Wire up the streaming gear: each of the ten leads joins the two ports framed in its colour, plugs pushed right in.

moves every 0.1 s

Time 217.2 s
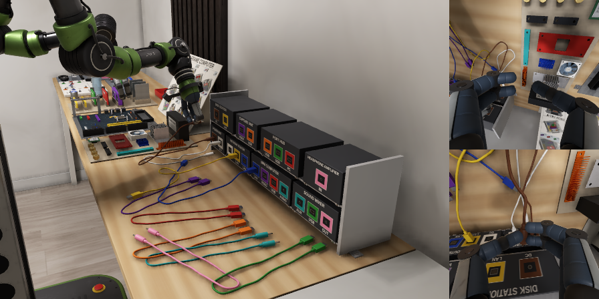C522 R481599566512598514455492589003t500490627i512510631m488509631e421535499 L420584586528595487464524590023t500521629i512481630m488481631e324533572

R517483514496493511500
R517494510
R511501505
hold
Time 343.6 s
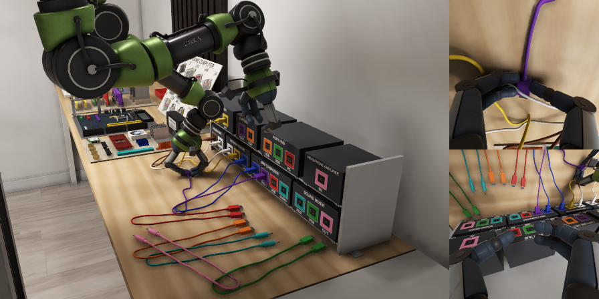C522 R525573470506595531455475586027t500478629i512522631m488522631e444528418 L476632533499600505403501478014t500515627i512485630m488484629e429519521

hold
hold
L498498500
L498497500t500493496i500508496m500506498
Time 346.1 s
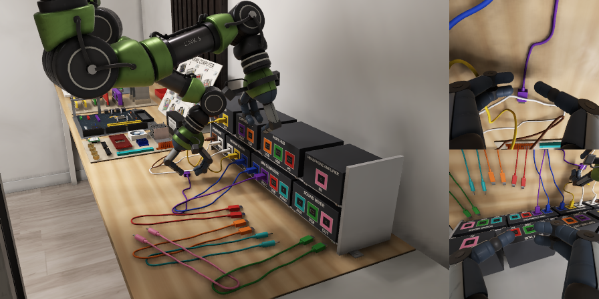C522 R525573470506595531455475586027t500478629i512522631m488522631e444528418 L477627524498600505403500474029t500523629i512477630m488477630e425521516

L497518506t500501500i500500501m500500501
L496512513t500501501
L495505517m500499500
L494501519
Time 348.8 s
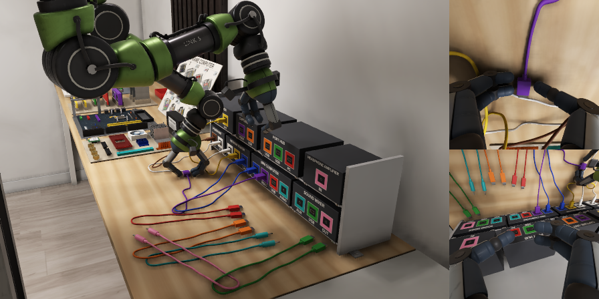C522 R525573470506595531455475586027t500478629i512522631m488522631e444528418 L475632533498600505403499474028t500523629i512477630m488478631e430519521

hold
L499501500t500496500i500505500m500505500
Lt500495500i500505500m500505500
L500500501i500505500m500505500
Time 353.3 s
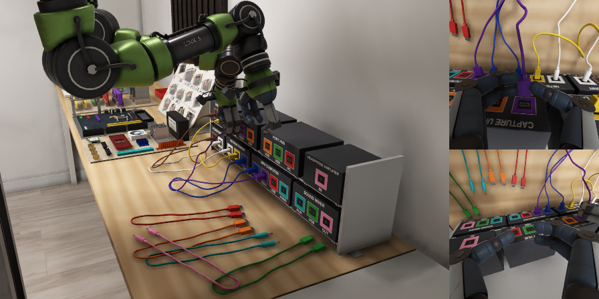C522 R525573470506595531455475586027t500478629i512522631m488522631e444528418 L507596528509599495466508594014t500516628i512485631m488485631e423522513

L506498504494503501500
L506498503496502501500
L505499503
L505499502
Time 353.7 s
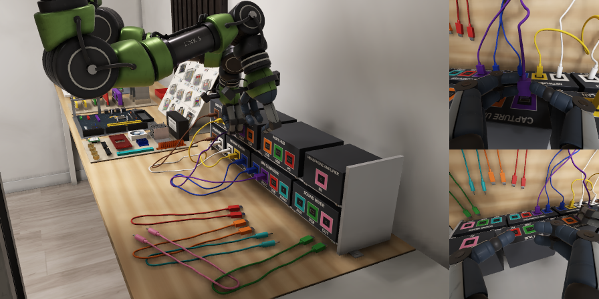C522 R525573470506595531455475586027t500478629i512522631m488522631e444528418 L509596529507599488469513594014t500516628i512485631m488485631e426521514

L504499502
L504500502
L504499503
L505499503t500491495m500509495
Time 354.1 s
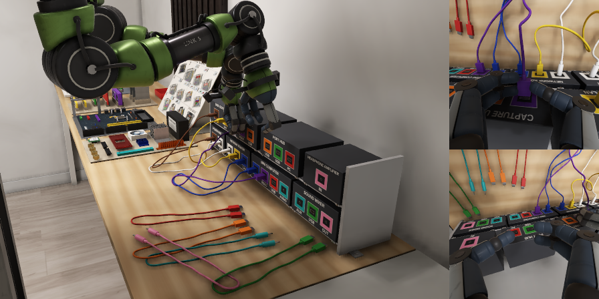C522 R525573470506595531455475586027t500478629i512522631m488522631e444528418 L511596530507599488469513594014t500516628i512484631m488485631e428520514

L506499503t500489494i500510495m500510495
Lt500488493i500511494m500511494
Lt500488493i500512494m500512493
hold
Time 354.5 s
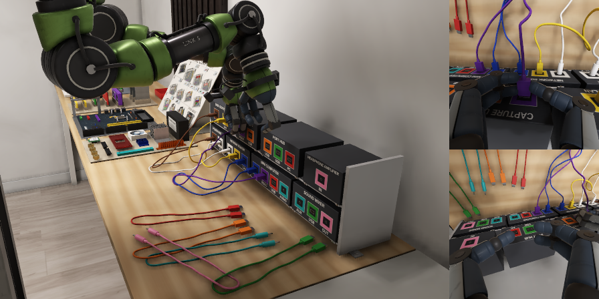C522 R524573470506595531455475586027t500478629i512522631m488522631e444528418 L511596530507599488469513594013t500515627i512484631m488485631e429519515

hold
L505498502t500482488i500517490m500517490
L506498503t500479484i500520487m500520487
L509497504
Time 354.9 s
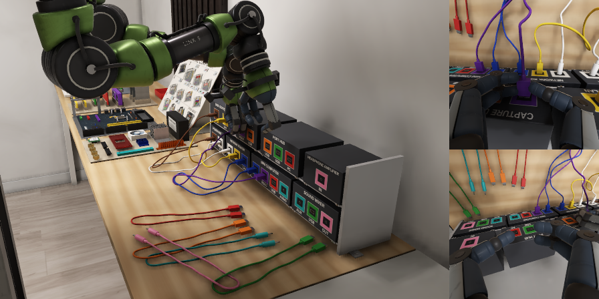C522 R525573470506595531455475586027t500478629i512522631m488522631e444528418 L511596530506599488469513594013t500515627i512484631m488485631e430519515

L511497505i500521487
L513496506
L515496507
L516495507
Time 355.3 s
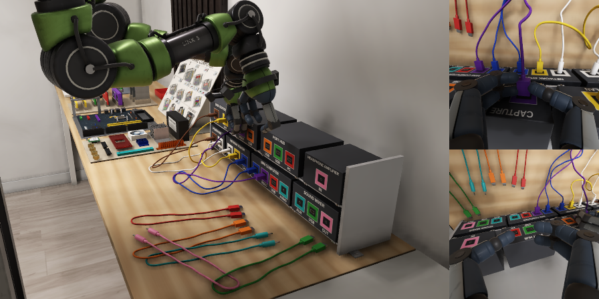C522 R524573470507595531455475586027t500478629i512522631m488522631e444528418 L512596531506599488469513594012t500514626i512484631m488485631e431518515

L516495507
L516495507
hold
hold
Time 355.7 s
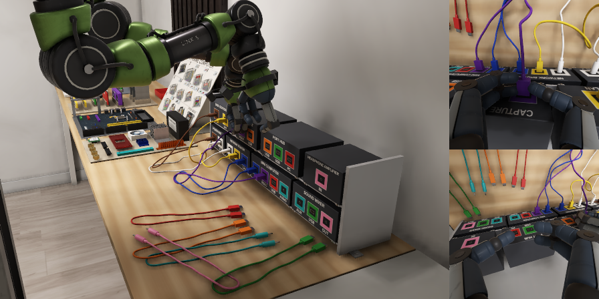C522 R524572470507595531455475586027t500478629i512522631m488522631e444528418 L513596531506599488469513594012t500514626i512484631m488485631e432518515

hold
L508497503
L501499500t500484489i500516491m500516491
L500500499t500494497i500506498m500506498
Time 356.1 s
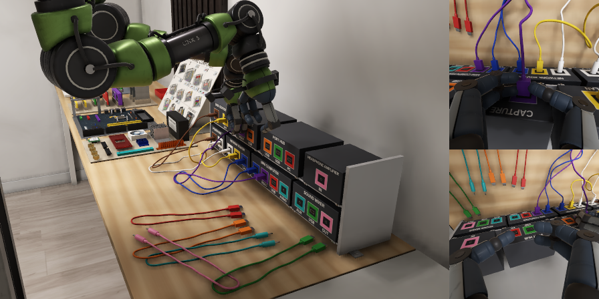C522 R524573470507595531455475586027t500478629i512522631m488522631e444528418 L512596531507599488469513594012t500514626i512484631m488485631e431519515

Lt500501500i500499500m500499500
Lt500502500i500498500m500498500
Lt500503500i500497500m500497500
Lt500503500i500497500m500496500
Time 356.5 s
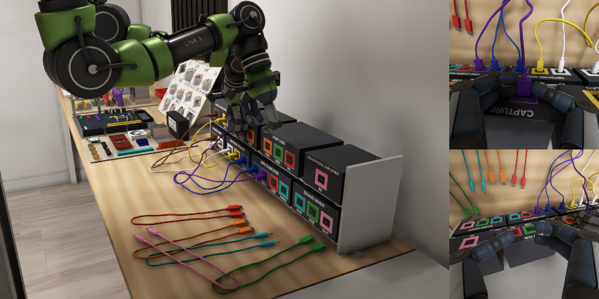C522 R525573470506595531455475586027t500478629i512522631m488522631e444528418 L513596531507599488469513594019t500518626i512481631m488483631e430519515

Lt500506501i500496499m500494499
Lt500507502m500494499
Lt500507503m500495499
Lt500506503m500498500
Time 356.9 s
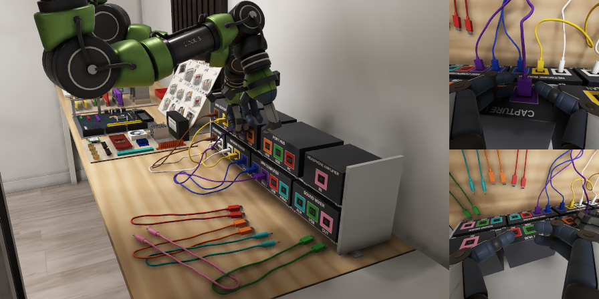C522 R525573470506595531455475586027t500478629i512522631m488522631e444528418 L513596531507599488469513594030t500525629i512478630m488477630e430519515

R498500500m500499500 L498497500m500501500
R495506503498502500500t500503499i500497499m500497499 L494490500
R491514506496505500500t500500501i500499500m500499500 L489480500500500499500t500501501i500501500
R485524510493511500500i500499500 L479468501499498495500t500499500
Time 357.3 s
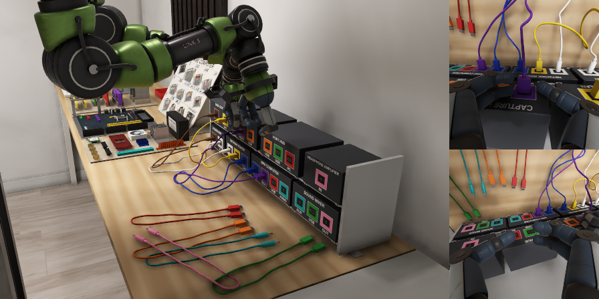C522 R523576471507596528458478588025t500479629i512521630m488520631e444528418 L511592531508599488469513594033t500528631i512478630m488478630e428520515

R480531513491515501500 L470459503498495490500t500496499
R477537516488519502500 L464457505498494486500
R477539517487521503500 L464458507498493485500
R478537516487520503500 L469466506498494488500
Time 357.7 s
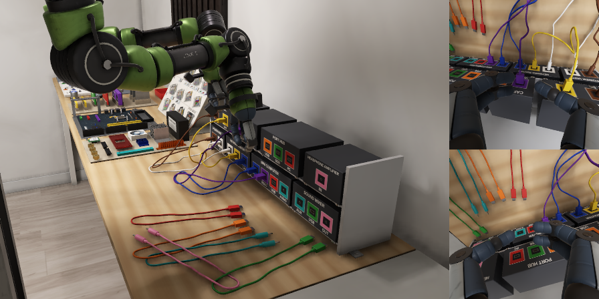C522 R516589476510599512480490597026t500478630i512521630m488521631e446527423 L500578532524596488465521591029t500524629i512478630m488478630e410526514

R481534514489517503500 L477474505498496492500t500499500
R484528511492513502500 L486484503499498496500
R487522509495509502500
R492513505
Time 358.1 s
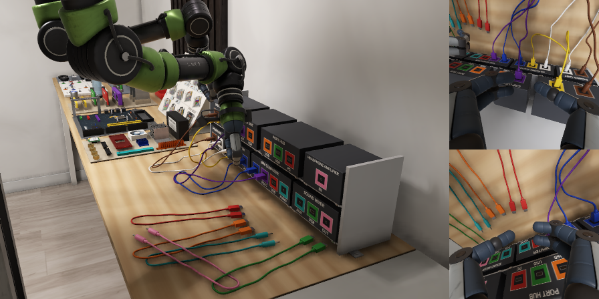C522 R511598480508600501495499600026t500478630i512521630m488521631e451525431 L496573534529595487464524590028t500523629i512478630m488478630e401528513

R495506502499502501500
hold
hold
hold
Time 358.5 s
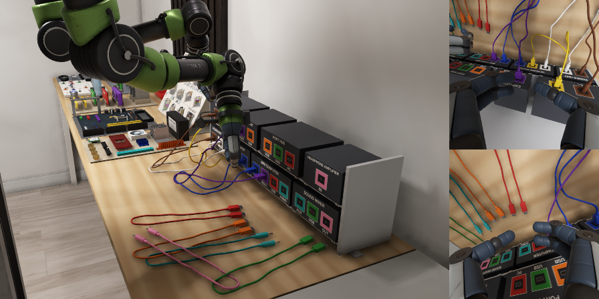C522 R510599480508600501496500600026t500478630i512521630m488521631e451525432 L496573533529595487464523590028t500523629i512478630m488478630e401528513

hold
R500502499 L499502499
R500509499e501509500 L499508499e500509500
R499517499e501518500 L499517499e500518500
R499525499e501525500 L499525499e500525500
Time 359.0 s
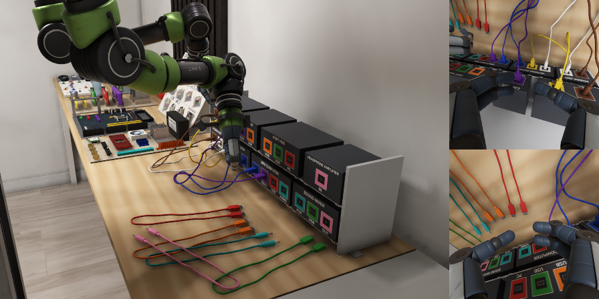C522 R510602480508600501496499600026t500478630i512521630m488521631e452527432 L496576533529595487464523590028t500523629i512478630m488478630e401530513

R499526499e501526501 L500526499e500526500
R499523500e500525500 L500523500e501525500
R499514500e500518500 L499515500e501518500
L499506500
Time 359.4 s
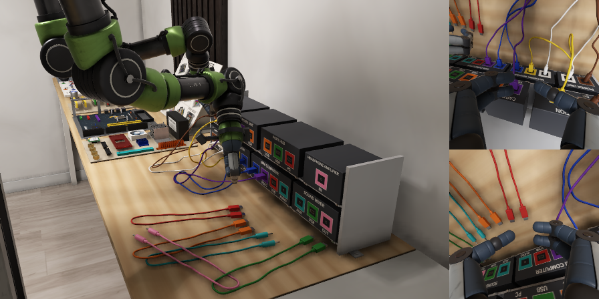C522 R510610480508600501496499600026t500478630i512521630m488521631e451536432 L496584533529595487464523590028t500523629i512478630m488478630e401539513

hold
R499500499
hold
hold
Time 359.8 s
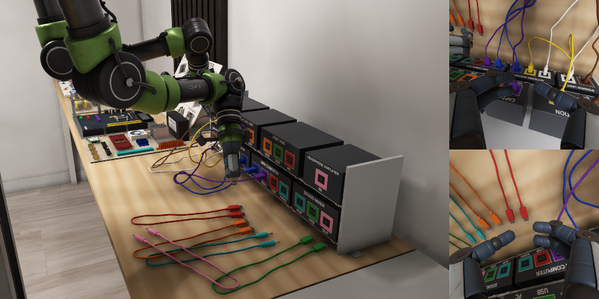C522 R510611480508600501496499600026t500478630i512521630m488521631e451536432 L496584533529595487464523590028t500523629i512478630m488478630e401539513

hold
L496500510t500499500m500501500
L494499520
L492499527
L492499526
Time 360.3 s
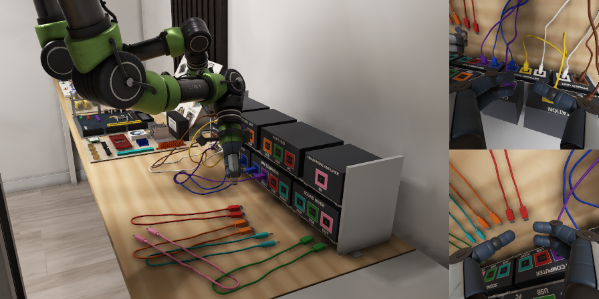C522 R510611480508600501496499600026t500478630i512521630m488521631e451536432 L495584539529595487464524590027t500522629i512478630m488479630e401539514

L494499518
L496499509500500500500
hold
hold
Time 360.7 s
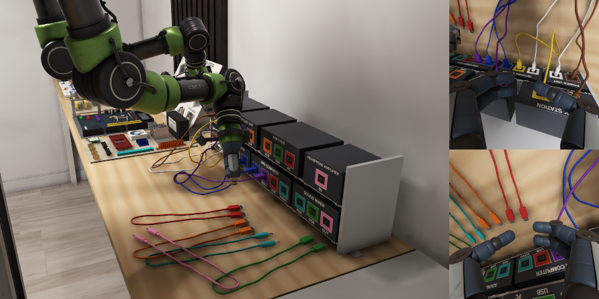C522 R510611480508600501496499600026t500478630i512521630m488521631e451536432 L493584543529595486464524590026t500522629i512478630m488479630e400539515

hold
R499504499500499500500
R498510499500497500500
R497518499500494501500
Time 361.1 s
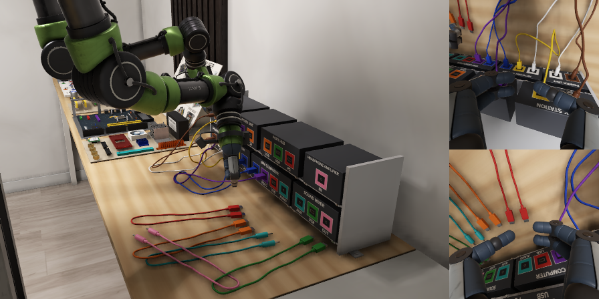C522 R510612480508600501495500600026t500478630i512521630m488521631e451536432 L493584543529595487464524590026t500522629i512478630m488479630e400539515

R497524499500491501500
R498529500500488501500
R498531500500487501500
R499531500500489501500
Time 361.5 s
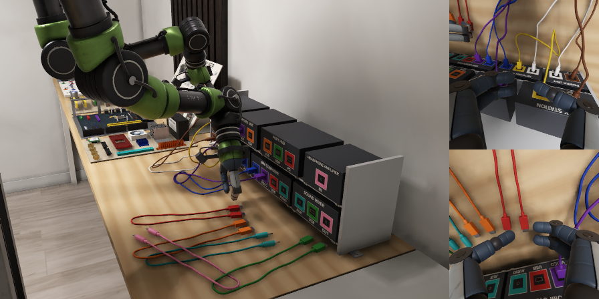C522 R509623480506600501480500598026t500478630i512521630m488521631e452536433 L493584543529595487464524590026t500522629i512478630m488479630e400539515

R499528499
R499524499500497500500
R499519499
R499513499
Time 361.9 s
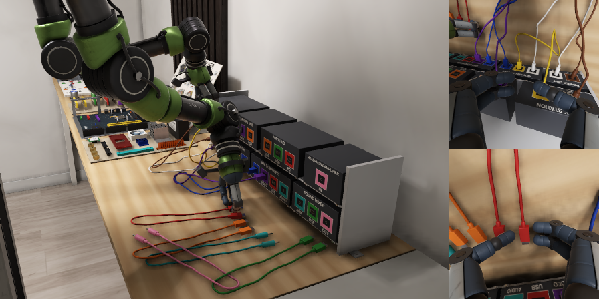C522 R509630480505600501476500597026t500478630i512521630m488521631e454535436 L493584543529595487464524590026t500522629i512478630m488479630e400539515

R500508500
hold
hold
hold
hold
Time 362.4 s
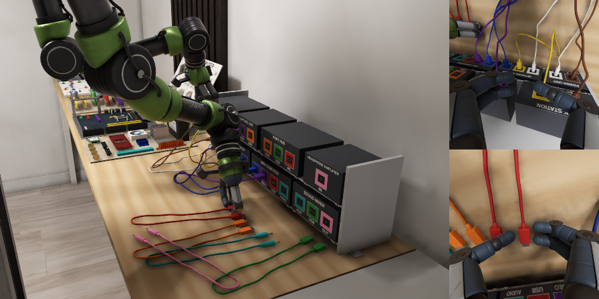C522 R509632480505600501476500597025t500479629i512521630m488521631e455534437 L493584543529595487464524590026t500522629i512478630m488479630e400539515

Rt500503501i500496500m500496500
Rt500504501i500495500m500495500
R499501499m500495500
Rt500504501i500495500m500495500
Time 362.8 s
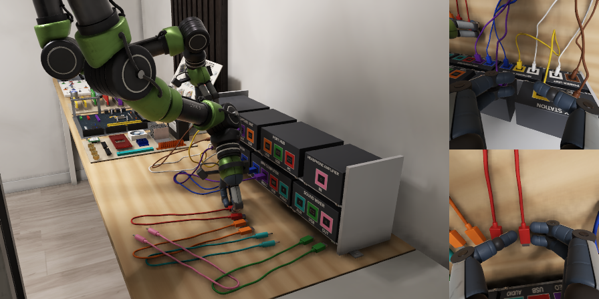C522 R510632480505600501476500597017t500482629i512516630m488516631e455534437 L493584543529595487464524590026t500522629i512478630m488479630e400539515

Rt500504501i500495500m500495500
Rt500504501i500495500m500495500
R498501500t500499500i500500499m500499499
Rt500504497i500497498m500496497
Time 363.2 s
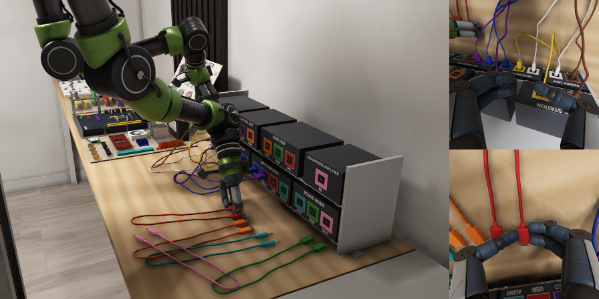C522 R510632480505600501476500597013t500483629i512514631m488513631e455534437 L493584543529595487464524590026t500522629i512478630m488479630e400539515

Rt500510494i500493496m500493495
Rt500513492i500491495m500491494
Rt500511494m500491496
Ri500491496
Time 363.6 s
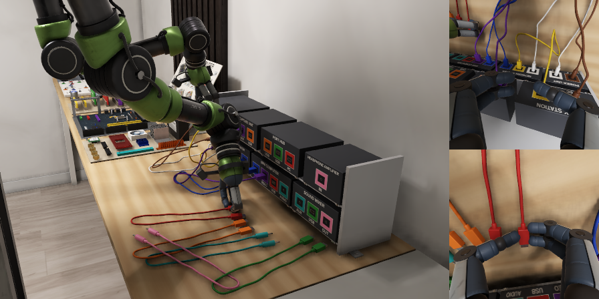C522 R509632480505600502476500597010t500486627i512513629m488513630e455534437 L493584543529595487464524590026t500522629i512478630m488479630e400539515

R499500499
R499501499
Rm500490495
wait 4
R499502499
hold
